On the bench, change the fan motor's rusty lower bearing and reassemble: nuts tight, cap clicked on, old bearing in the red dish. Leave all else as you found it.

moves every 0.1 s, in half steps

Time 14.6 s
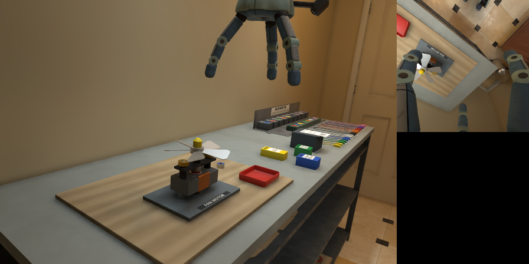C514 R526502377499600500448499414142t500418647i571541647m429541647e607431348

hold
B503498498
B512492494
B524484488
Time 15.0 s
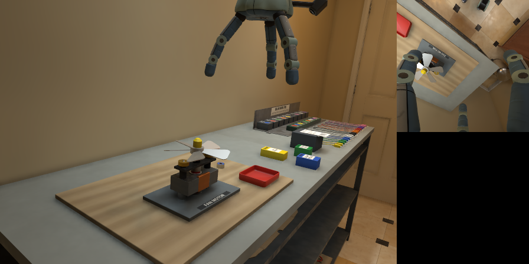C514 R525501381499600500447500415142t500418647i571541647m429541647e606431350

B535476482
B542471479
B546468477
B546467476
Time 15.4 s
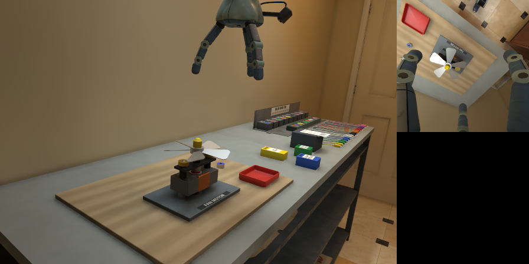C514 R518502410499600500442499419142t500418647i571541647m429541647e599431371

B544469477
B538473480
B530480485
B519487490
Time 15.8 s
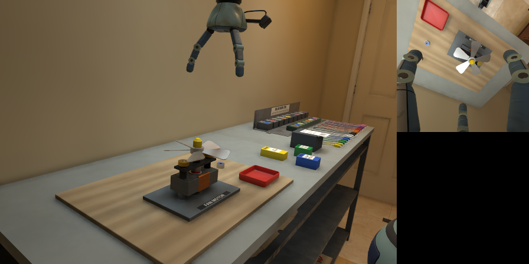C514 R515502432499600499438499422142t500418647i571541647m429541647e593431392

hold
hold
hold
hold
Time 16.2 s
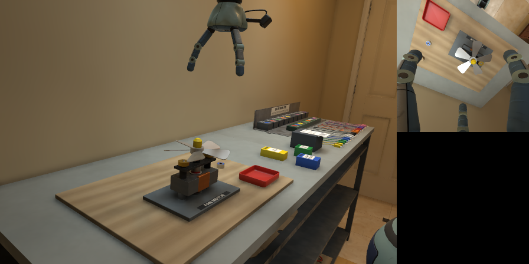C514 R515502433499600500437499422142t500418647i571541647m429541647e592431394

hold
hold
hold
R499502497500502500500t500501500i499500500m501500500
